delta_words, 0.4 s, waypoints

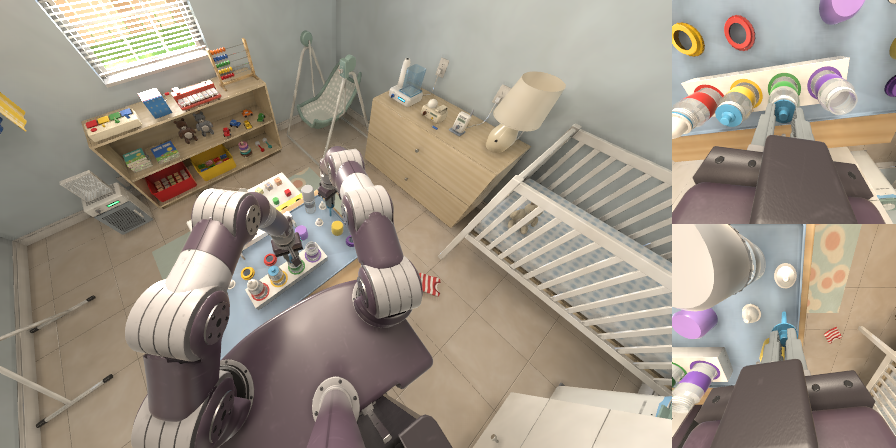R -29 826 625, -1 100 -1, 66 1 75, 11. L -168 786 343, 0 100 1, 94 0 33, 26. Base. Camera 939, 0 85 52, 100 0 0

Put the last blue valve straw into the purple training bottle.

R left 7 up 27 near 22 tipaway 0 close 3 L left 29 up 22 away 9 ccw 21 open 32 B500500500
